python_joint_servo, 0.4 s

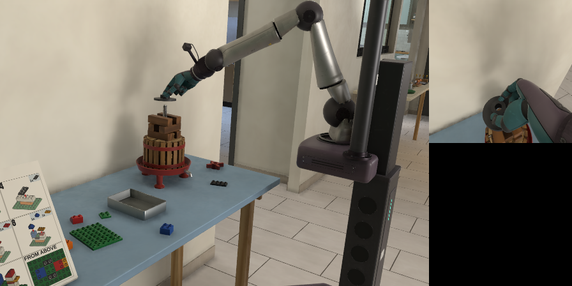R joints -29 24 -4 94 122 -19 -50, 649 255 338, 41 55 -72, 78 -62 -3, 17, tips 17 24 124, 15 68 125, 7 45 63, -10 43 56, -22 42 51. Torso joints 675. Base. Camera -402 1540 620, 52 -81 -27, -83 -55 5
arm.servo_j([-0.511, 0.427, -0.065, 1.641, 2.135, -0.327, -0.878])
arm.gripper.move(0.017)
arm.move_thumb(0.017, 0.024, 0.124)
arm.move_index(0.015, 0.068, 0.125)
arm.move_middle(0.007, 0.045, 0.063)
arm.move_ring(-0.010, 0.043, 0.056)
arm.move_little(-0.022, 0.042, 0.051)
torso.move(0.675)
base.move(0.000, 0.000, 0.000)

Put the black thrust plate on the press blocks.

arm.servo_j([-0.544, 0.443, -0.111, 1.649, 2.110, -0.301, -0.836])
arm.gripper.move(0.003)
arm.move_thumb(0.018, 0.044, 0.119)
arm.move_index(0.018, 0.049, 0.119)
arm.move_middle(0.007, 0.044, 0.063)
arm.move_little(-0.021, 0.041, 0.051)
